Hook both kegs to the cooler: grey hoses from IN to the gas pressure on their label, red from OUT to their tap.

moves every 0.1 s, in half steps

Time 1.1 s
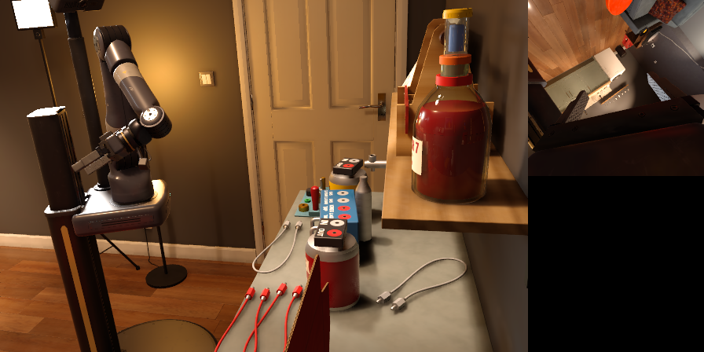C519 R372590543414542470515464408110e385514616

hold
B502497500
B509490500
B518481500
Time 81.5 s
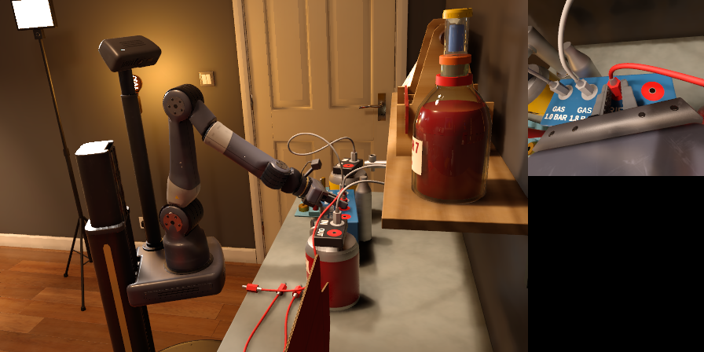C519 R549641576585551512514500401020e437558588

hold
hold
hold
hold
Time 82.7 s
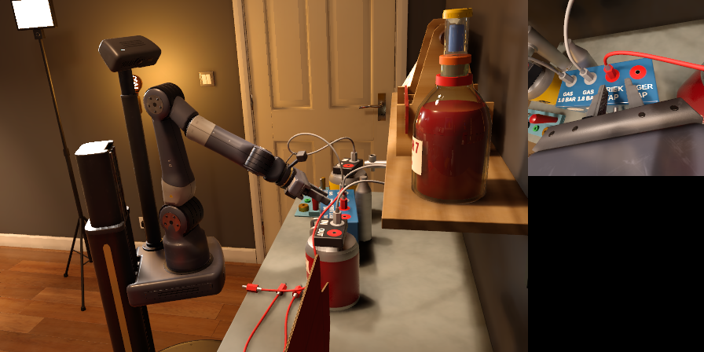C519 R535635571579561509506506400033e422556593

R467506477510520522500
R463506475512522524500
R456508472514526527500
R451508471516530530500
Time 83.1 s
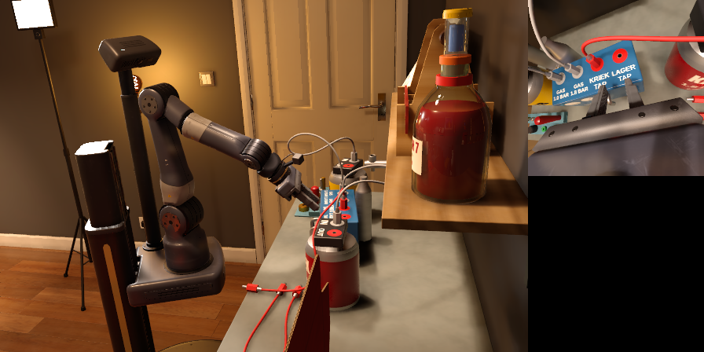C519 R526637566567574502487515402033e418557595

R444506469519534533500
R437506466521540537500
R433504464522542538500
R433502467522542538500
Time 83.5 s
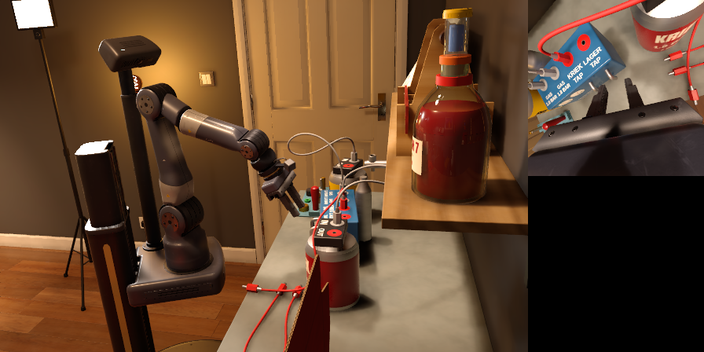C519 R513637558545589498455521413033e416557597

R434500468520542539500
R435498467519540541500
R439494465520536542500
R441492465521534544500
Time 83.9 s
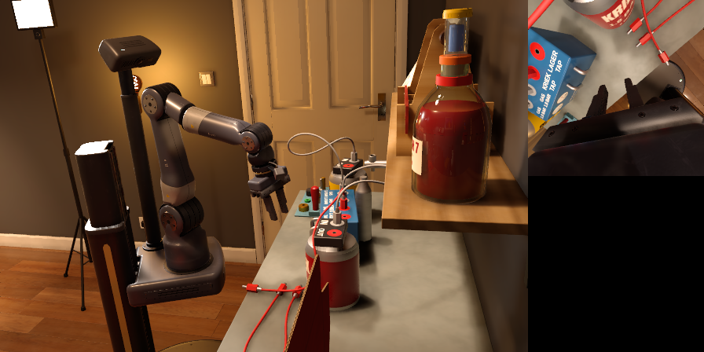C519 R499636551516599503427514433033e420557595

R447490469519530541500
R454490473516524537500
R466492480512516528500
R478496486508510519500
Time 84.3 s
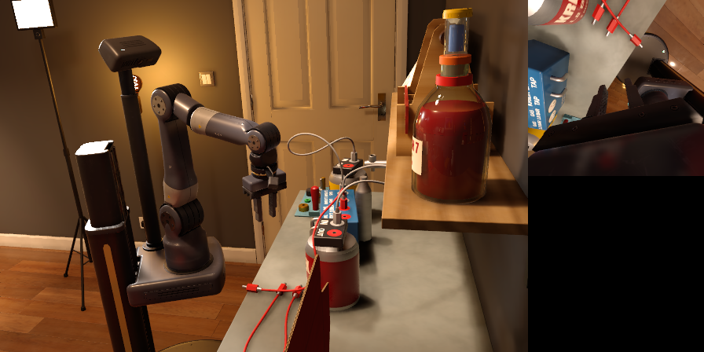C519 R490634546493599513415501447033e428557589

R488496494504506509500
hold
hold
hold
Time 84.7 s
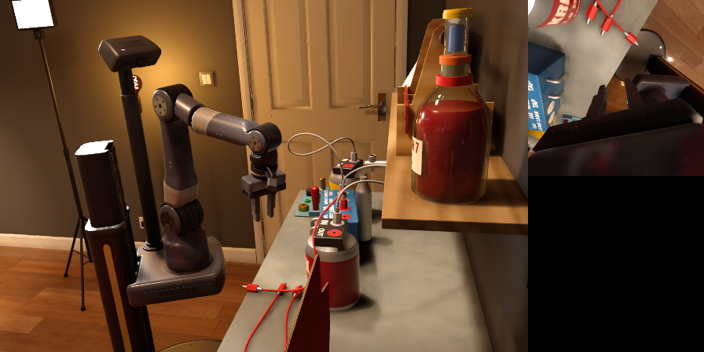C519 R489634545491599514414499449033e430557587

hold
hold
hold
R498506497499496498500
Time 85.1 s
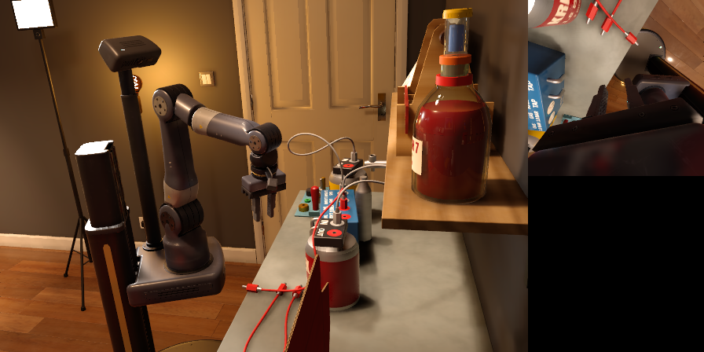C519 R489634545491599514415499448033e430557587

R494516492497490495500
R491530484492480489500
R490544475488470486500
R488560465489458491500
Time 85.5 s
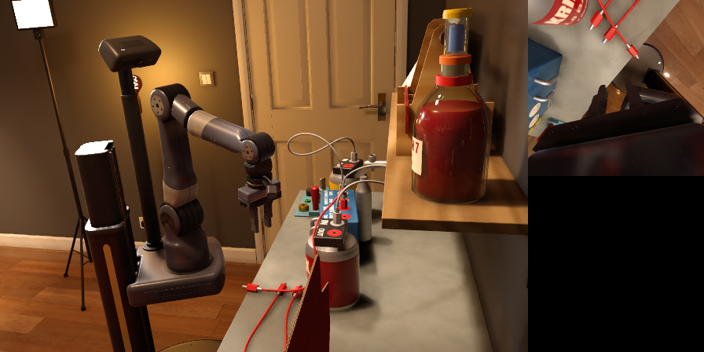C519 R487642541497600507425502434033e428557589

R489570459493448500500
R492566461501450516500
R496556463510458528500
R501544467517470535500
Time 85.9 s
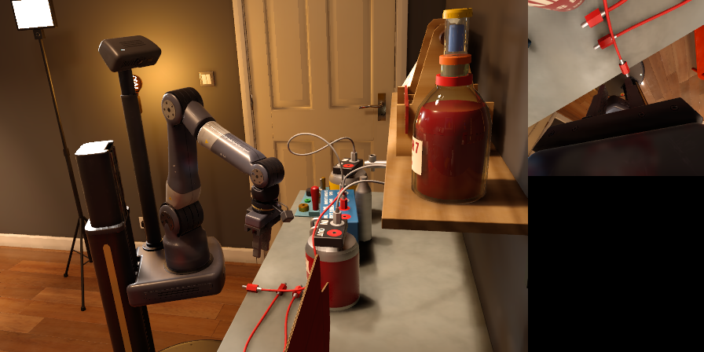C519 R486655533481598507452498412033e437559580

R500536473521478537500
R496538481519484533500
R489542488514490524500
R488534496509496513500
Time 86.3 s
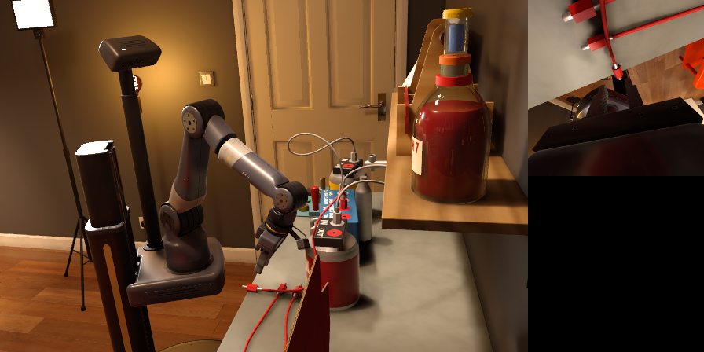C519 R485664529460590517462500407033e453566567

R490522502
hold
R498502501
hold
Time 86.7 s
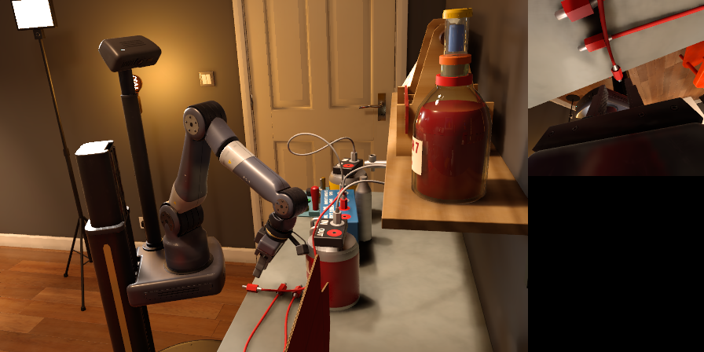C519 R484666529459590517462500407033e454567565

hold
hold
hold
hold
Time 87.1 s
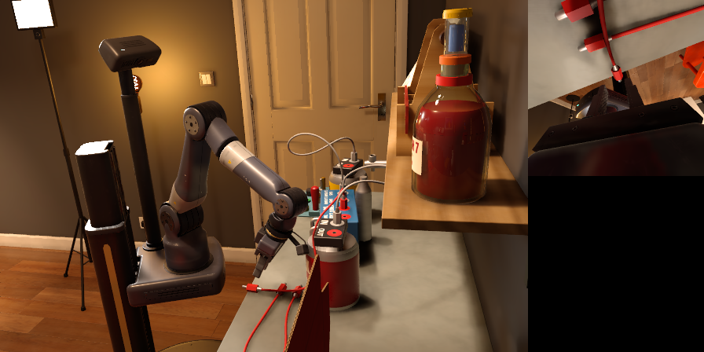C519 R484666529459590517462500407033e454567565

R496508501
R491520501
R484536501500498500500
R480546502
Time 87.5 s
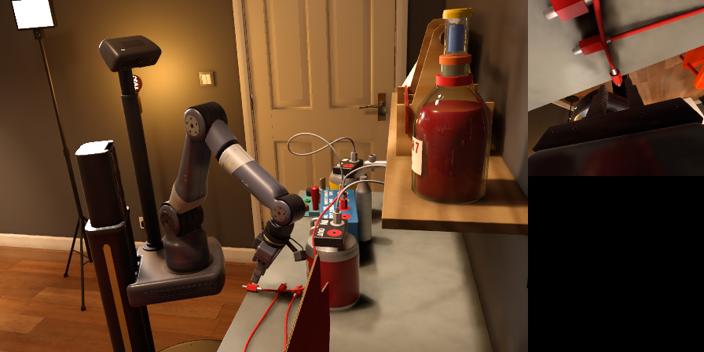C519 R481672529459590517463500407033e455568564

R479546505
R483538507499500498500
R487528506
R491520504
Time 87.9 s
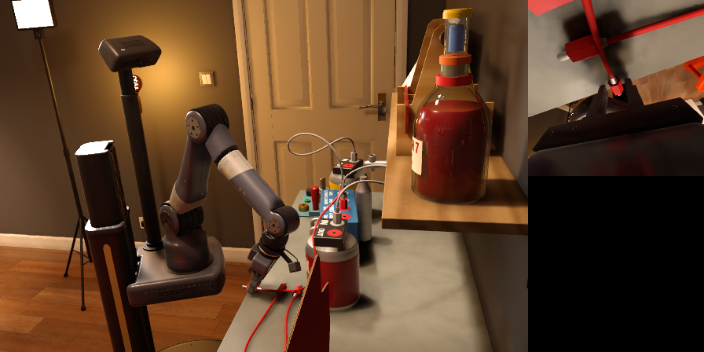C519 R478679530460590516463500407033e456569562

R494510502
hold
R500500500
hold
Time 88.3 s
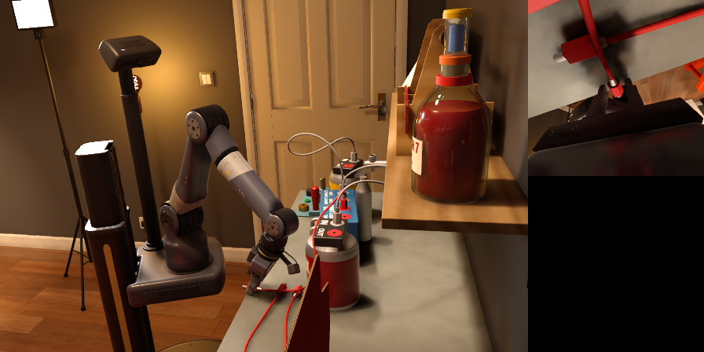C519 R478680530460590516463500407033e456569562

R500500500500500500467
hold
hold
hold
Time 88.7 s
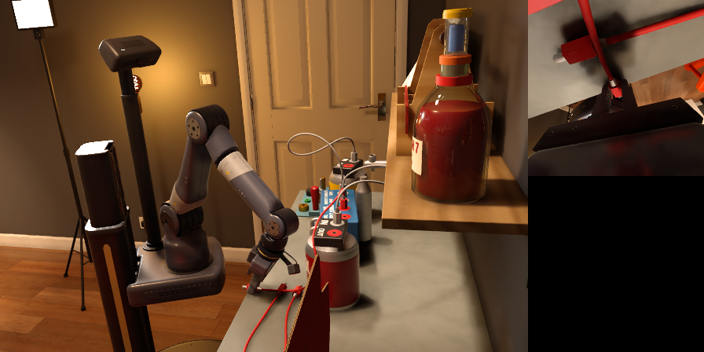C519 R478680530459590516463500407020e456569562

hold
hold
R500486500
R504472499
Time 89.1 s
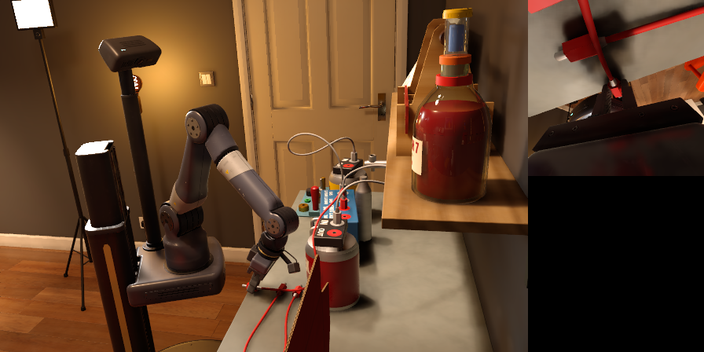C519 R478678530460590516463500407020e456569562

R511448495497496495500
R520428491492490489500
R531422485486480476500
R543424477479470466500
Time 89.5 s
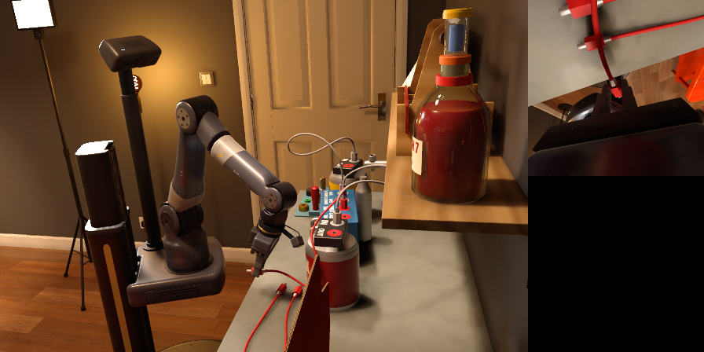C519 R484664528470595505473497404020e448564570

R548424474474468462500
R551420472472470461500
R553414468471476462500
R555408467472484463500
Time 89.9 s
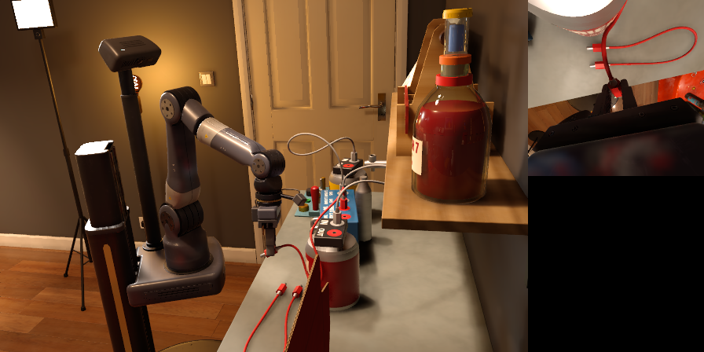C519 R495646521500598481490481402020e436558581

R554406465475492464500
R551408464479500466500
R551408464483504465500
R551408464485506462500
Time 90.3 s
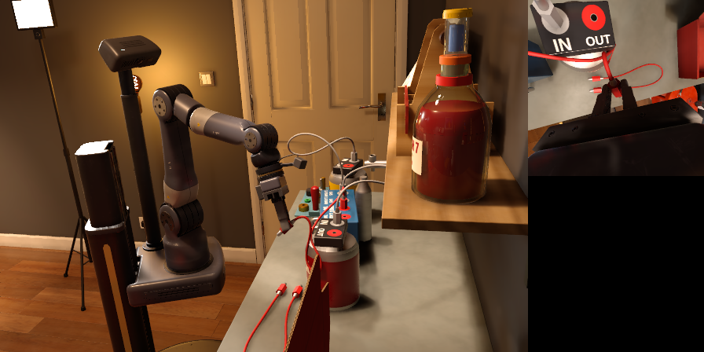C519 R507626513524591467483471406020e430557587

R555410467489506456500
R558418471493504451500
R559440483499500447500
R556464493505496445500
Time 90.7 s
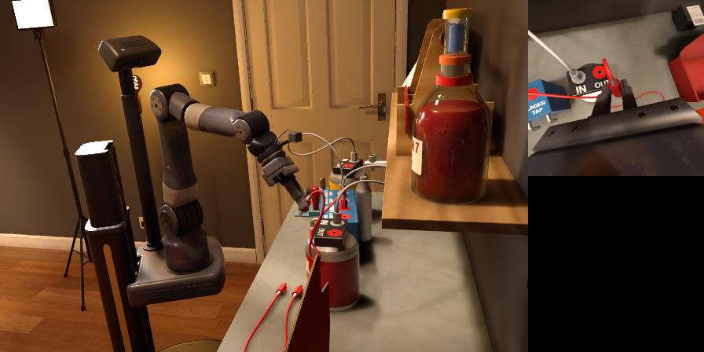C519 R519611508554576464471477407020e427557588

R547486501509492450500
R537502508508490455500
R534512510509492460500
R534516510509492464500
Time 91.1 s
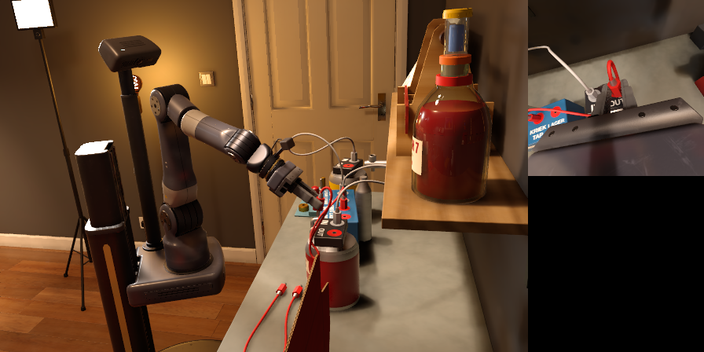C519 R527612510578557473472493404020e427557587

R535520508508492473500
R535522505507494478500
R530520501502496486500
R523518498501498494500
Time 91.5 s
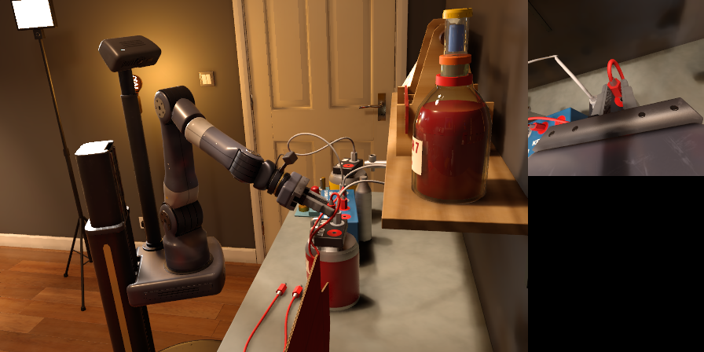C519 R534617510585547477475499403020e431558582

R513510498
hold
hold
hold
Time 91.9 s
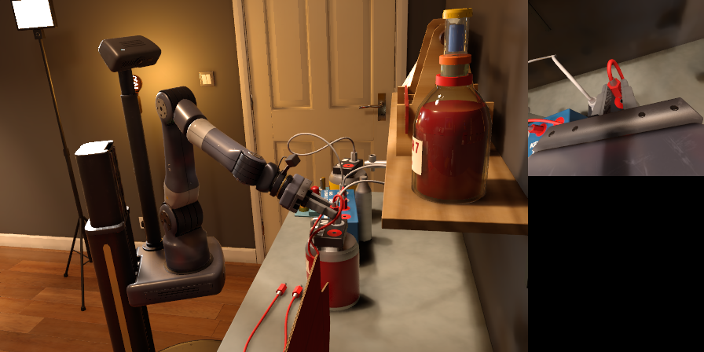C519 R535618510585547477475500403020e433558581

hold
hold
hold
R500510500499500498500
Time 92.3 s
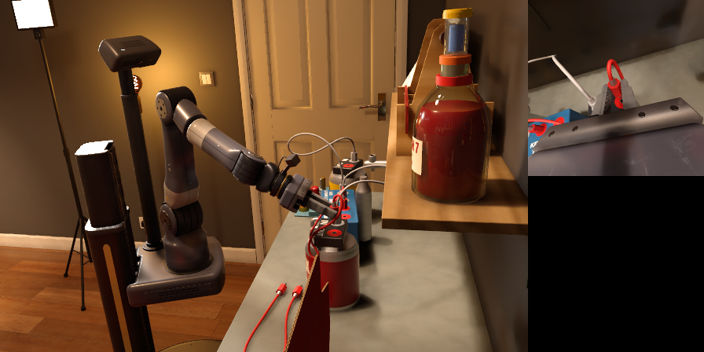C519 R535618510585547477475500403020e433558581

R500520500499500496500
R500524500
R500522500500500500500
R500520500
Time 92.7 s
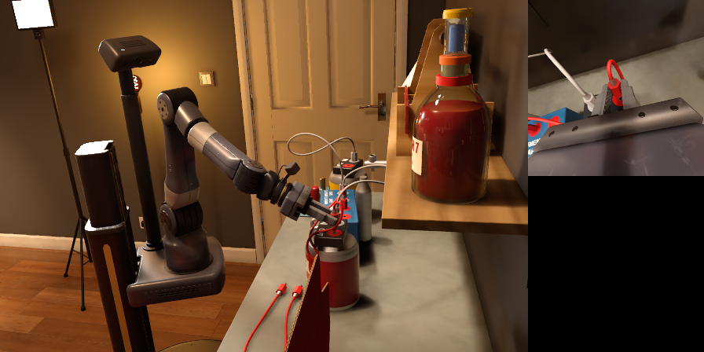C519 R535623510586546477475500403020e434558580

R500518500
R500520500
R500524500
hold
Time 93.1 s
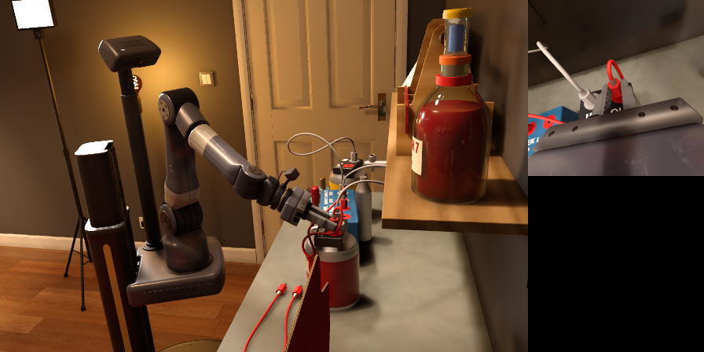C519 R535626510586545477474500403020e435559578

R503512500
hold
hold
R503518500
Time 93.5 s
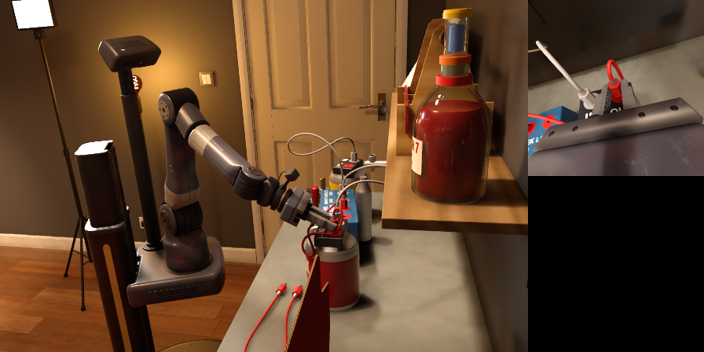C519 R535626510586545477474499403020e435559578

R503524500
R503532500
R504538499
R504540499
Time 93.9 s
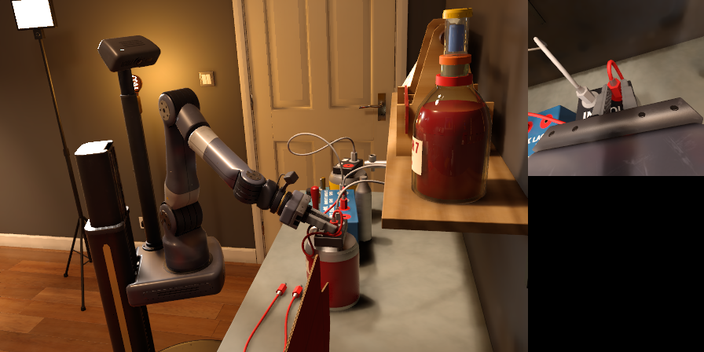C519 R535628510587543477475499403020e436559577

R504542499
hold
hold
R504528499
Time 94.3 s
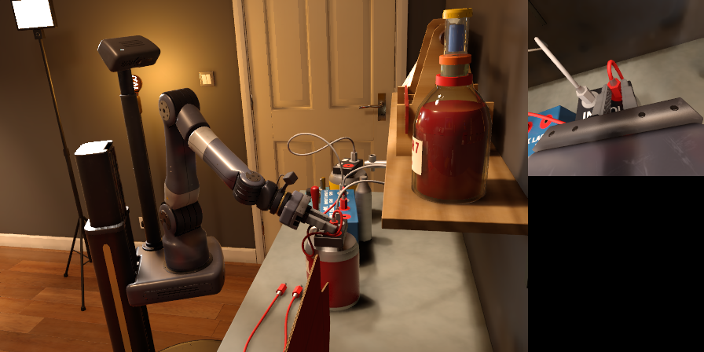C519 R535628510588542477475499403020e436559577

R504516499
R504506499
R504500499
R503498500
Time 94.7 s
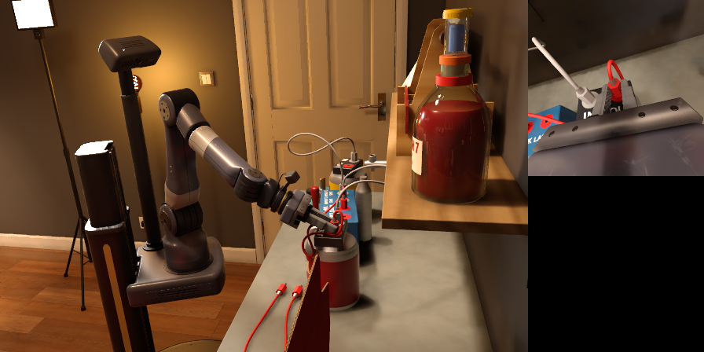C519 R535628510586546477474500403020e436559578

hold
hold
R503498500500500500513
hold
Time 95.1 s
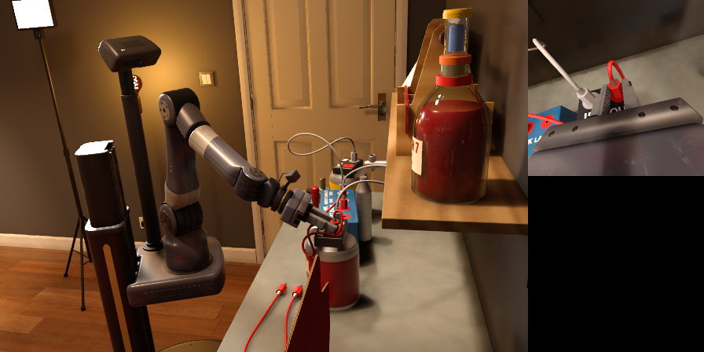C519 R535627510586546477474499403028e435559578

hold
hold
R494498499
R485492503
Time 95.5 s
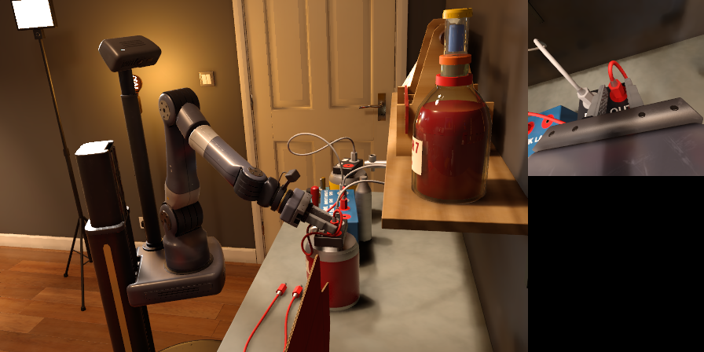C519 R534627510586546477474499403033e435559578

R467484509503500500500
R447476515507502503500
R441480517516510506500
R447500515530520508500
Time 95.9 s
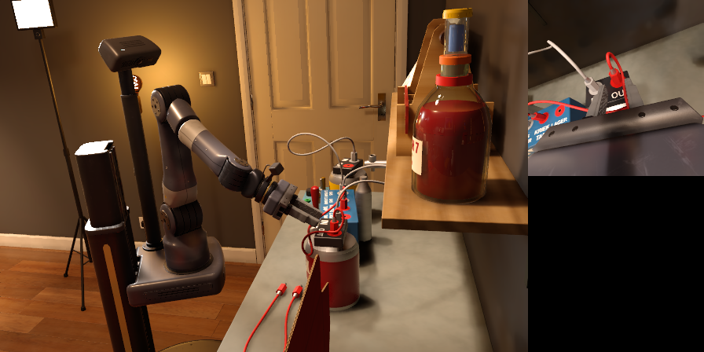C519 R524623513583550477469508405033e428557585

R458520513537526511500
R462526512539528510500
R464530511541530510500
R464532508544532513500
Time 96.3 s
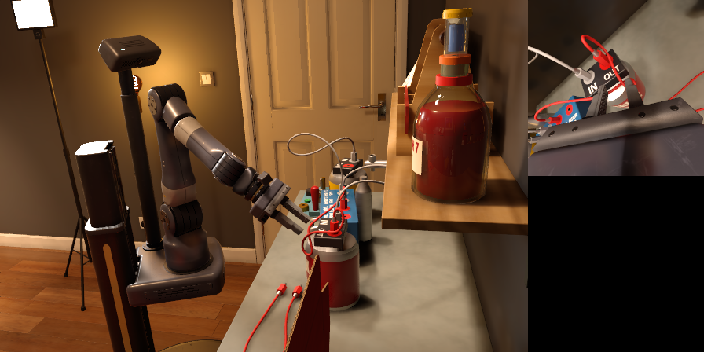C519 R515629515574563477449531420033e425557589

R467536509548534513500
R469540507552534515500
R470544506555536515500
R472546505556536517500
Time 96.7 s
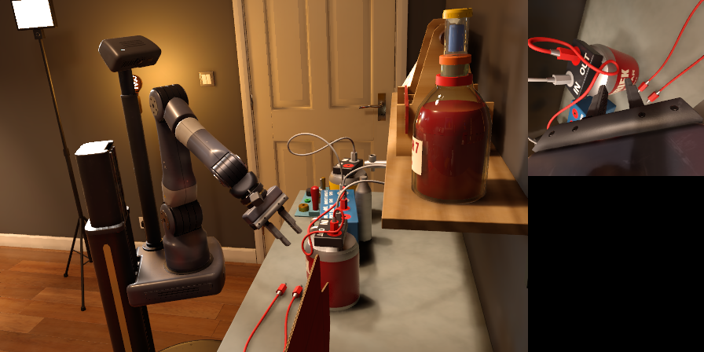C519 R508638517561578487427549453033e427557587

R473546504554536518500
R477546502554536521500
R477546502552534522500
R476546500552534522500
